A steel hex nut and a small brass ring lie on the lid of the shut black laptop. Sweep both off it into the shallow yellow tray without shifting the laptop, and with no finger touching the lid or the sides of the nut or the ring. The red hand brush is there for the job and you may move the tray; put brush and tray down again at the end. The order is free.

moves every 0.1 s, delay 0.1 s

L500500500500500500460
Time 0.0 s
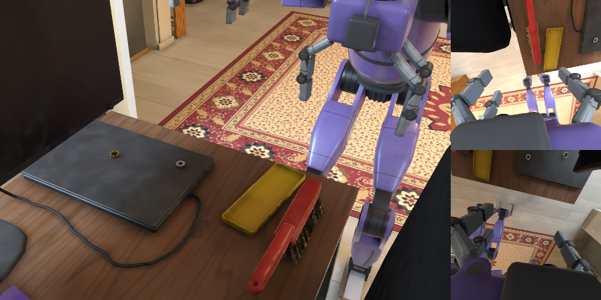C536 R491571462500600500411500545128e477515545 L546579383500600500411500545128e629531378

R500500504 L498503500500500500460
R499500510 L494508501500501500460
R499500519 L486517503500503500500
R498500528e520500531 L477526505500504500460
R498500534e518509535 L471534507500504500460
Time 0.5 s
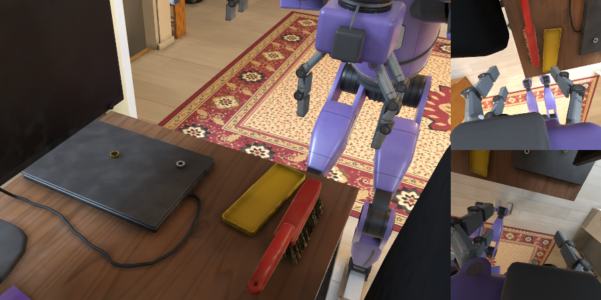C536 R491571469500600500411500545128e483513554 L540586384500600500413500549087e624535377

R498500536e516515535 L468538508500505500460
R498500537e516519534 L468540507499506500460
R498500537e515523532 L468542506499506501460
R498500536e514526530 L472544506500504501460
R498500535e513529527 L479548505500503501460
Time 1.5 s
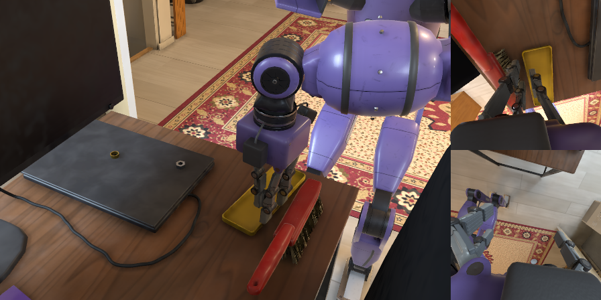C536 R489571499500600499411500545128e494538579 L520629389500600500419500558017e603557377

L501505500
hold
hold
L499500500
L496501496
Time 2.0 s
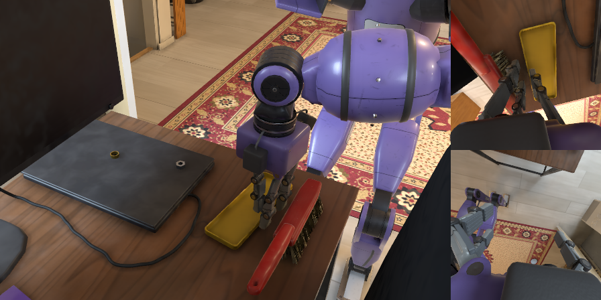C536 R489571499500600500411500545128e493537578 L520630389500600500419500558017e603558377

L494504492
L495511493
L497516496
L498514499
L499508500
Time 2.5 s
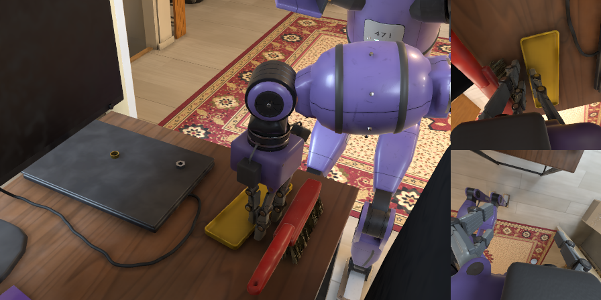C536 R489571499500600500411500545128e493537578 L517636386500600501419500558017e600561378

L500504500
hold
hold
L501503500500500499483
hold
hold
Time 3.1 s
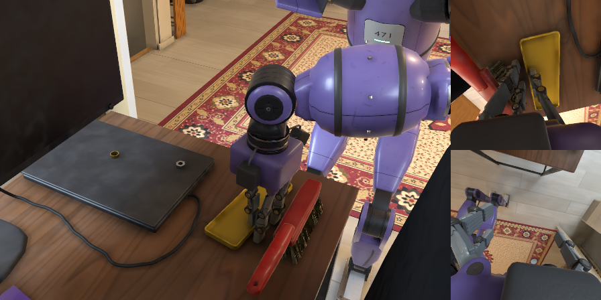C536 R489571499500600500411500545128e493537578 L517636386500600500419500558017e600562378

hold
hold
hold
hold
hold
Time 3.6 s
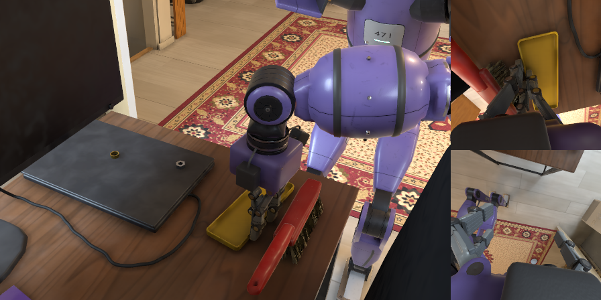C536 R489571499500600500411500545128e493537578 L517637387500600500419500558002e600562378

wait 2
L500495500
L500487501500499500500
L499474507500495500500
L498467516500490500500
L495476529500482500500
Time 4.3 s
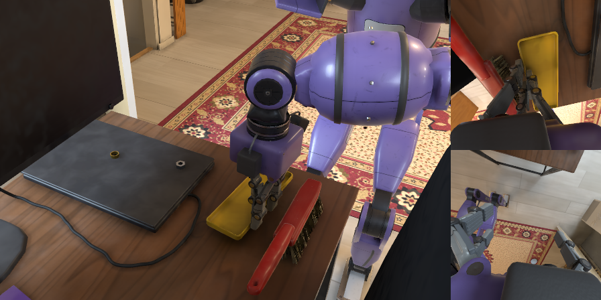C536 R489571499500600500411500545128e493537578 L517627390500600500414500552002e600557378

L493491539500475500500e485489506
L493499544500473499500e483493507
L492499544501472500500
L493500544501472500500
R500500500 L493499544500472500500
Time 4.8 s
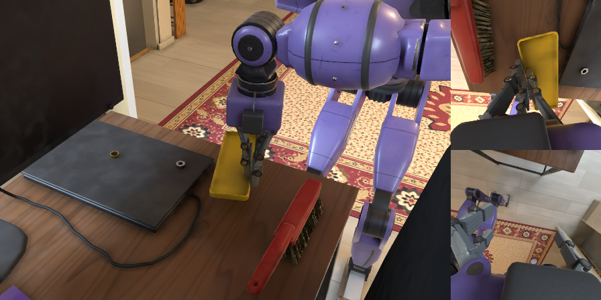C536 R489571499500600500411500545128e493537578 L513625413500600500400500504002e591553382

L493499544500471500500
L493500544501471500500
L491500543501472500500
L489500542500472500500
L486501539500472501500
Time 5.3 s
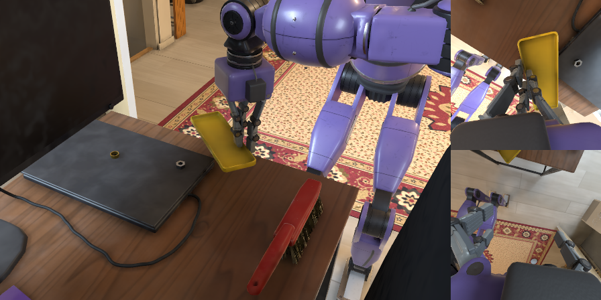C536 R489571499500600500411500545128e493537578 L509624437501600499412500452002e578553390

L482502536501472501500
L476503531501472500500e473499523
L471506527500472500500
L472514521500476501500
L478520515500482501500
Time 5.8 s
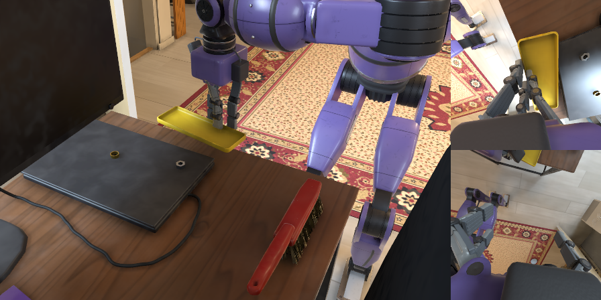C536 R489571499500600500411500545128e493537578 L496628453501600500447501415002e562554403

L488520507500490501500
L496517502
L500510500
hold
hold
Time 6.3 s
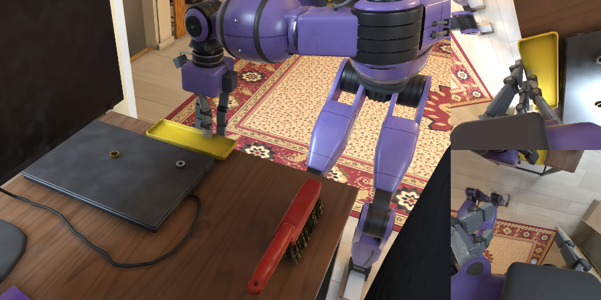C536 R489571499500600500411500545128e493537579 L493635455500600500455500411002e560558406

L499501498
R500500500 L499503497
L499504498
L499503499
L500502500
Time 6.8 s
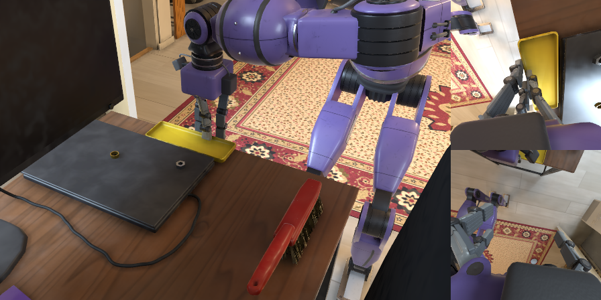C536 R489571499500600500411500545128e493537579 L492636454500600500455500411002e560559406

hold
hold
hold
L500500500500499500511
hold
L500500500500500500500
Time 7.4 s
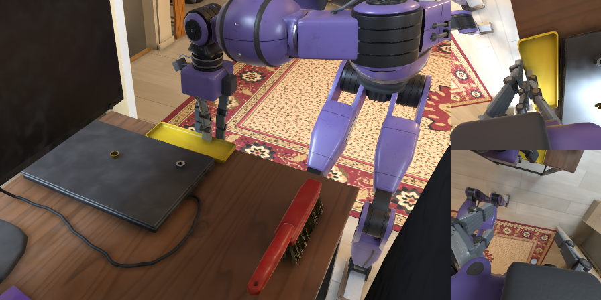C536 R489571499500600500411500545128e493537579 L492637454500600500456500410002e560559406

hold
hold
hold
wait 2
L500495500500500500539
L500487499
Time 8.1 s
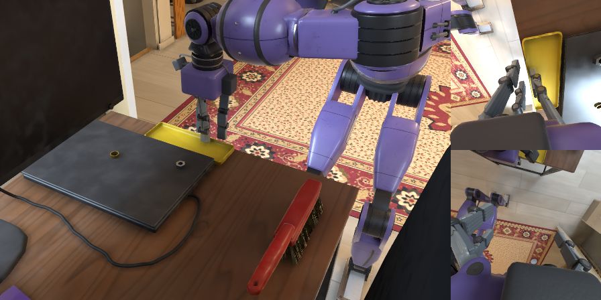C536 R489571499500600500411500545128e493537579 L492636454500600500455500411017e560559406

L501474495500502500500
L504465488500506499500
L509468472499514498500
L513476457498522498500
L515483448498526497500
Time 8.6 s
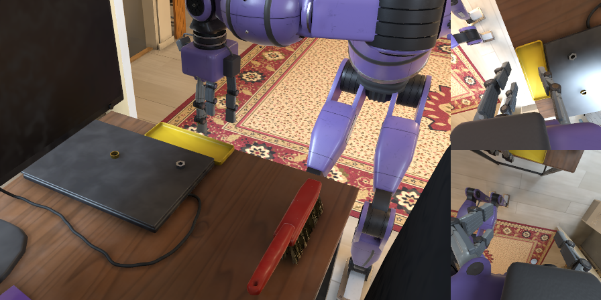C536 R489571499500600500411500545128e493537579 L496621443501600498438499421056e566550400

L516486447498527497500
L516488447497527497500
L516488447496527498500
L516488447497527498500
L516489446497527498500
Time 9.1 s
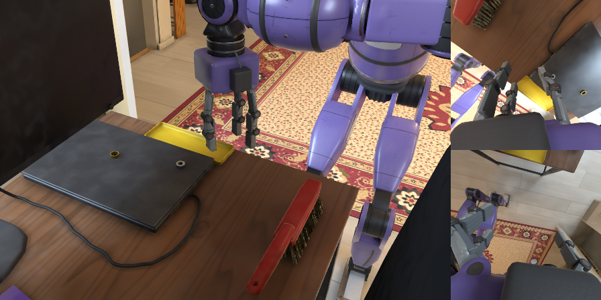C536 R489571499500600500411500545128e493537579 L504613413503600492407500462056e581547388

L516490444496527499500
L516491443496527499500
L517493442497526499500
L517495442497525500500e530496488
L517497442497525501500
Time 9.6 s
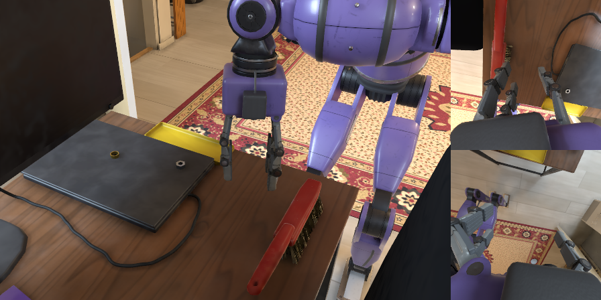C536 R489571499500600500411500545128e494537579 L513609382498599486401500511056e598545380

L517498443498524501500
L515503450498521500500
L511507460498516500500
L506511477499510500500
L503513492499504500500
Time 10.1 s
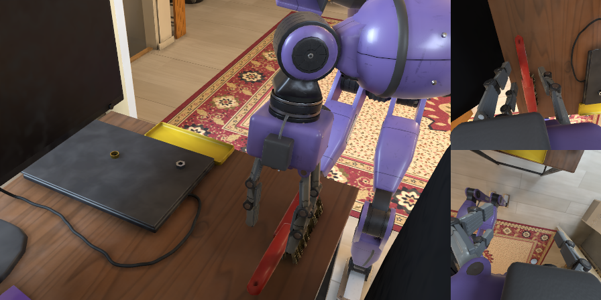C536 R489571499500600500411500545128e494536579 L520611358492599485410500544056e609548377

L500508499
hold
hold
hold
L500506501
L500514501
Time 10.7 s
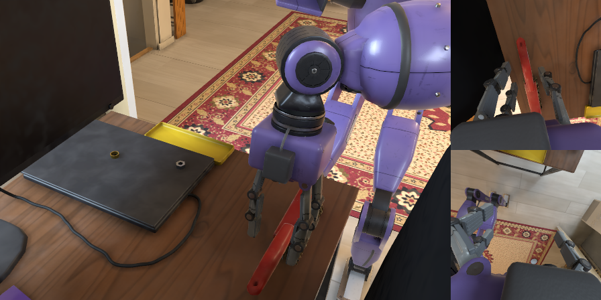C536 R489571499500600500411500545128e494536579 L520614358492598484411500545056e609549376

L500522502
L499525502
L499521502
L500516501
L500508500
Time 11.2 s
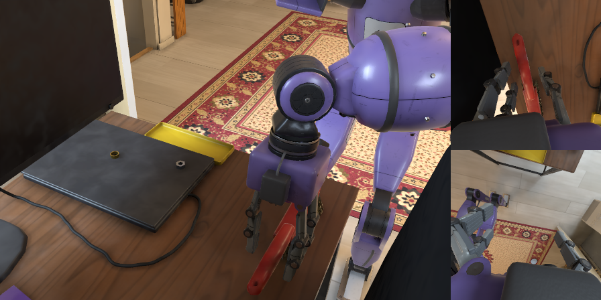C536 R489571499500600500411500545128e494536579 L520625359492599485411500545056e608555376

L500503500500501500500
hold
hold
L500500501500500500460
L500500500500500500460
L500500500500500500460
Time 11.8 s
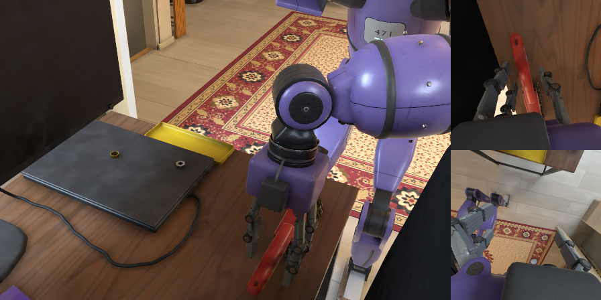C536 R489571499500600500411500545128e494536579 L520626359492598484411500546056e608556376

L500500500500500500460
L500500500500500500461
hold
hold
hold
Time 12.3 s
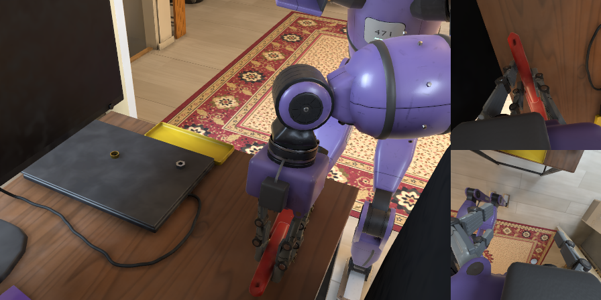C536 R489571499500600500411500545128e494536579 L520626359492598485411500546025e608556376

L500492501
L501484502500499500500
L500475506501494501500
L498470512502487501500
L496476517502480502500
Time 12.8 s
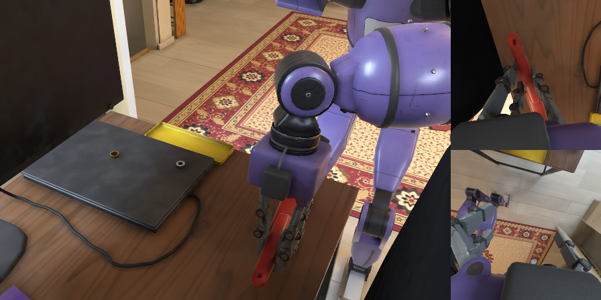C536 R489571499500600500411500545128e494536579 L520619361492598484408499540025e609551376

L494489520501475503500
L494497521501473503500e489494503
L493499522502473503500
L493499523501473503500
L494499522501473503500
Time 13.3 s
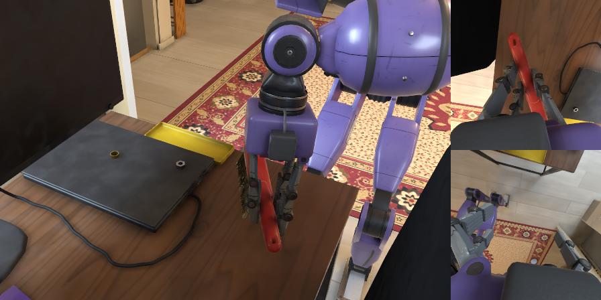C536 R489571499500600500411500545128e493537578 L517614372494598482401493492025e604548378

L494500523501473503500
L493500523500473504500
L491500525499473504500
L491500527499473503500
L489502530499473503500
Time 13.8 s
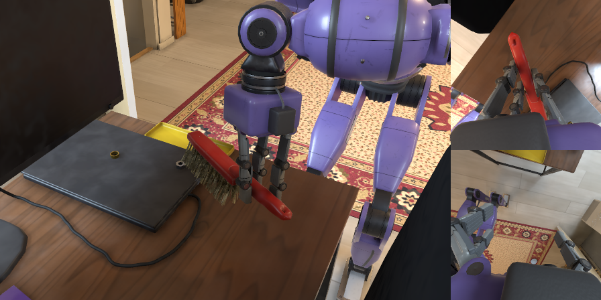C536 R489571499500600500411500545128e493537578 L513614385499598478419486444025e595548381

L488503532498473503500
L487503532498476503500
L488504529498480502500
L493508520499487502500
L496510511500493502500
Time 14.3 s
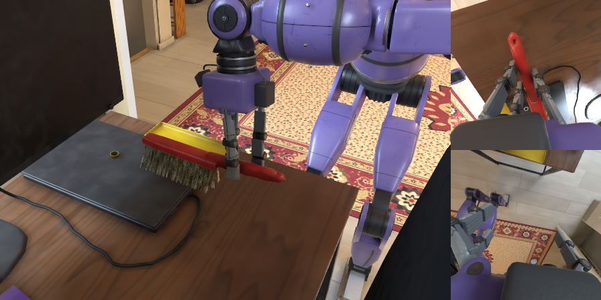C536 R489571499500600500411500545128e493537578 L507617401506596474452480415025e581549388

L499507504
L500502501
L500499500500500501500
hold
hold
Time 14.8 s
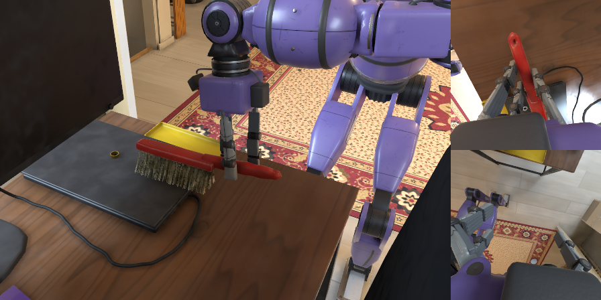C536 R489571499500600500411500545128e493537579 L506619403506596474455479413025e581550388

L500501500500502500500
L500503500500504500500
L502503505500504500500
L506502511500504500500e500497500
L509501518e499495501
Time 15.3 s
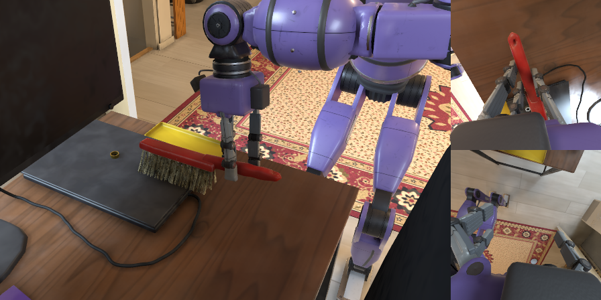C536 R489571499500600500411500545128e493537578 L507621405506596473450480416025e581550388

L512500523
L513499525
L513499525
L512499524
L512499524
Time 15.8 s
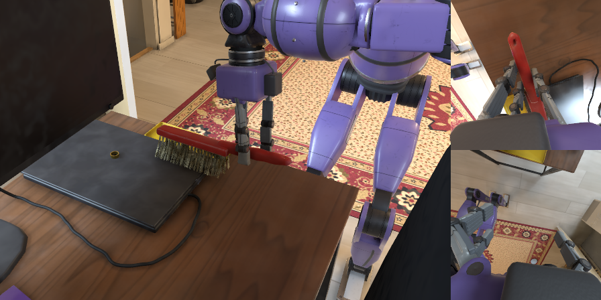C536 R489571499500600500411500545128e493537579 L514621418505596473449479416025e580549389

L512499525
L511496524
L505484517500501500500
L495474507500502500500
L479481491501505501500
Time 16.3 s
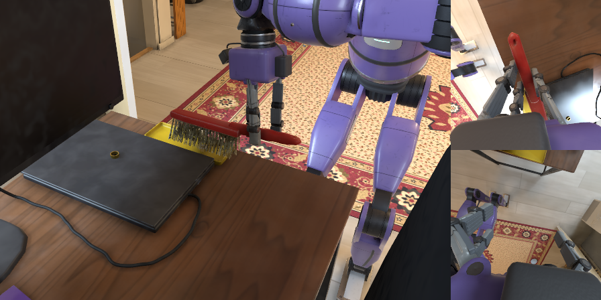C536 R489571499500600500411500545128e493537579 L517615428505596472448479417025e578545391

L464495476501507501500
L457503470500508501500
L456503469499508501500
L456502470499509502500
L456502470500509502500
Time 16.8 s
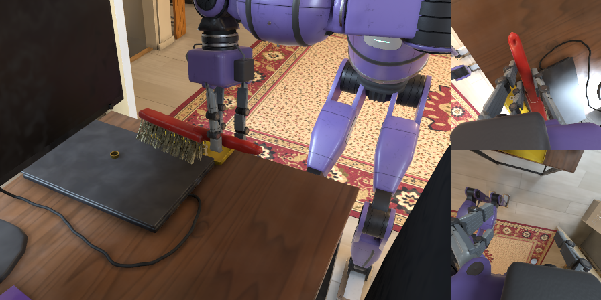C536 R489571499500600500411500545128e493537578 L495614413502596473436480426025e571548396

L456502469500509502500
L456502469499508502500
L458502470499508502500
L461503472499508502500
L472508481499506502500
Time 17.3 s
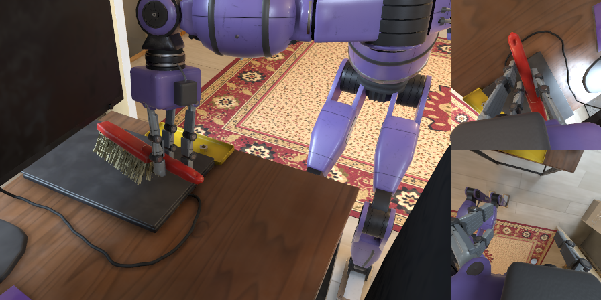C536 R489571499500600500411500545128e493537578 L473616397498596474426481436025e558553409

L487513491499504502500
L501510502
L511505510
L517502516
L520501519
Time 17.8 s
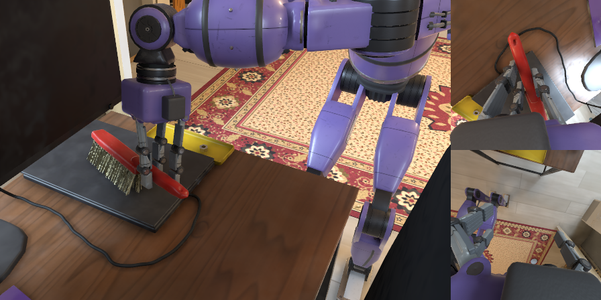C536 R489571499500600500411500545128e493537579 L474621399495596472424479439025e560554406

L521499520
L522499520
L522499520
L521500520
L521500520
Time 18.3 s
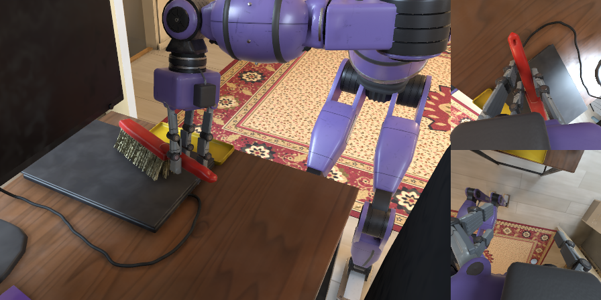C536 R489571499500600500411500545128e493537579 L485621410495596472424478439025e567552399

L521499521
L521499520
L521498520
L519490518
L516482515e505484498
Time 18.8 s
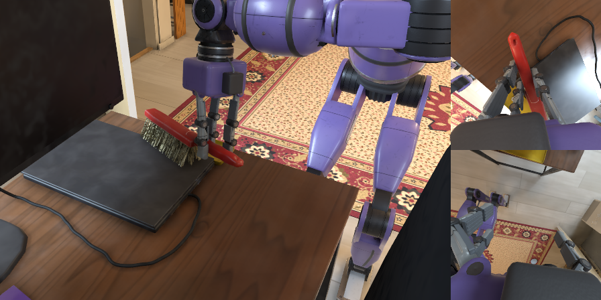C536 R489571499500600500411500545128e493537579 L497619420495596472424479439025e572550395

L510481510e503484500
L504484505e502491500
L500491501
L500497499
hold
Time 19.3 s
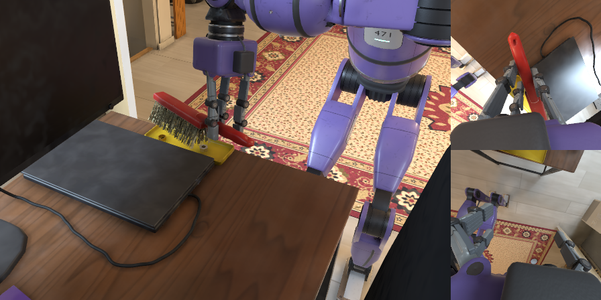C536 R489571499500600500411500545128e493537579 L500613423496596473424479439025e573545395

L500499501
hold
hold
L502499494501503500500
L504499487501506500500
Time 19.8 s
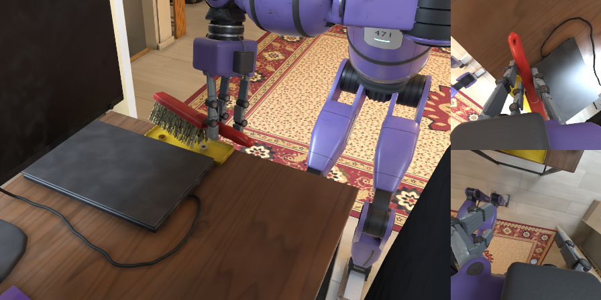C536 R489571499500600500411500545128e493537579 L500613422496596473422480440025e573545394

L508500476502512499500
L512500466503518497500
L515499456503522496500
L517499452503525496500
L518500450502526496500
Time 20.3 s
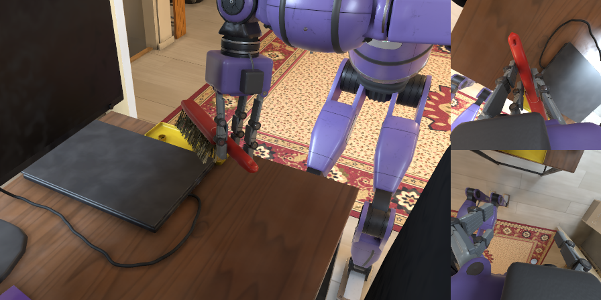C536 R489571499500600500411500545128e494537579 L506613403493598479405487471025e589546384

L517501450501526496500
L516502450501526496500
L516502450500527496500
L516502450499527496500
L516503452499527497500
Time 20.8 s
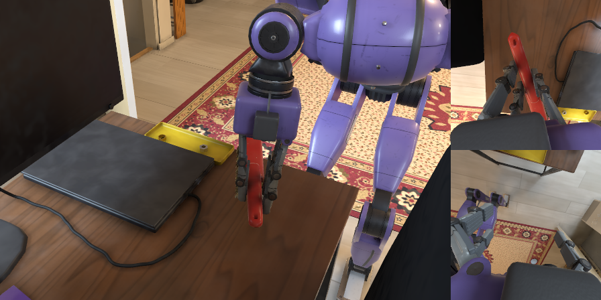C536 R489571499500600500411500545128e494537579 L515614375492598483402496521025e604549378

L514507455500525497500
L513512460499522497500
L508519476499513498500
L503524491500505499500
L500520500500501500500
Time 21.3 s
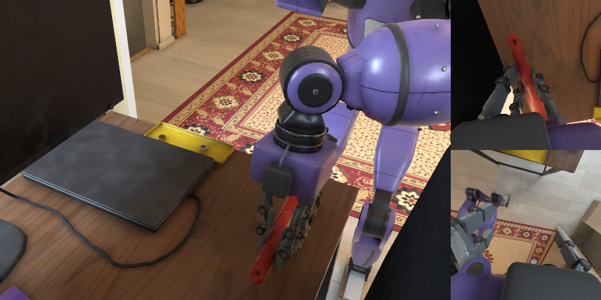C536 R489571499500600500411500545128e493537579 L521623358491598485414500551025e610555376

L500512501
L500505501
hold
hold
hold
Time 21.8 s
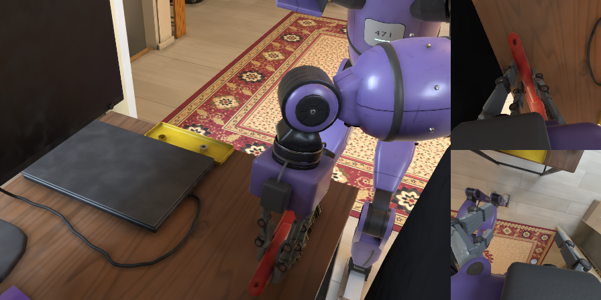C536 R489571499500600500411500545128e493537579 L521626359491598485414499551025e610556376

L500500500500501499531
hold
hold
hold
hold
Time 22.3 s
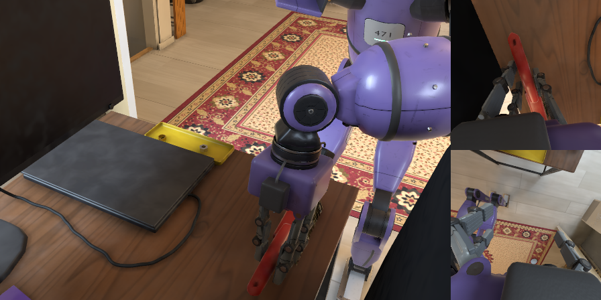C536 R489571499500600500411500545128e493537579 L521626359491599485415500552048e610556376

hold
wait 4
L500495500500500500534
L500488500
L500476500
L501466501e503481501
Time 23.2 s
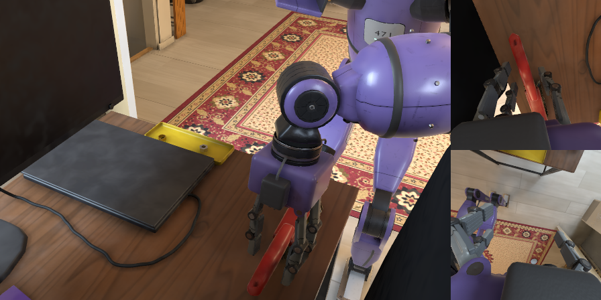C536 R489571499500600500411500545128e493537579 L521623359491599486415500552058e610554376

L504459508e506476501
L509460518e510476501
L514468529500500500500
L518477536
L519484536
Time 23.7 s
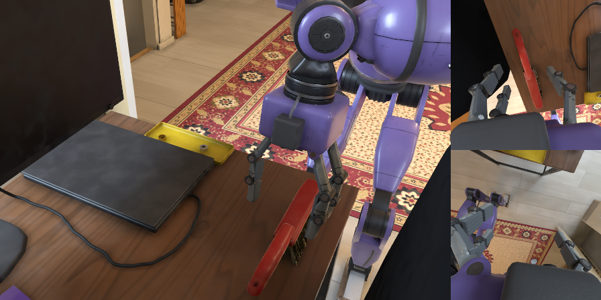C536 R489571499500600500411500545128e493537579 L525603368491598485415500552090e617542376

L516486531
L511490523
L507494515
L503498507
hold
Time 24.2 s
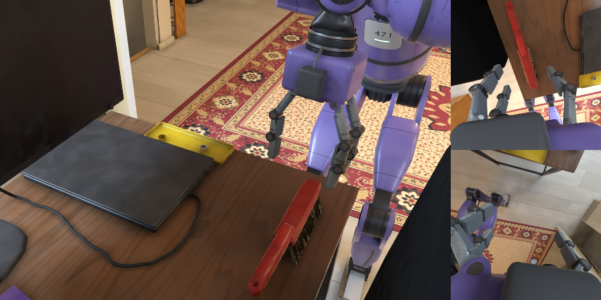C536 R489571499500600500411500545128e493537579 L532597381491598485415500552090e621539376

hold
hold
hold
hold
hold
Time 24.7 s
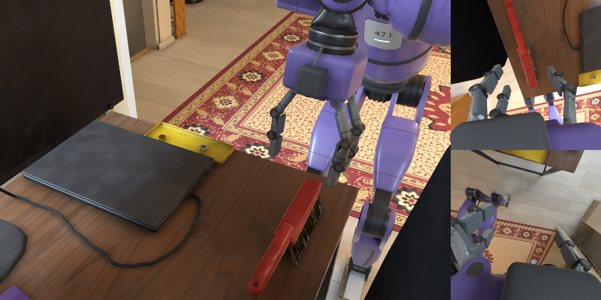C536 R489571499500600500411500545128e493537579 L532598381491599485415500552090e621539376

hold
hold
hold
hold
hold
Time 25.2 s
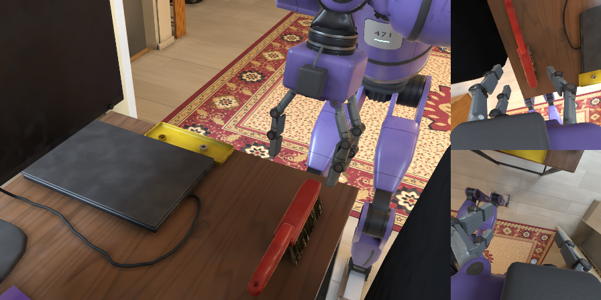C536 R489571499500600500411500545128e493537579 L532598381491599485415500552090e621539376

done
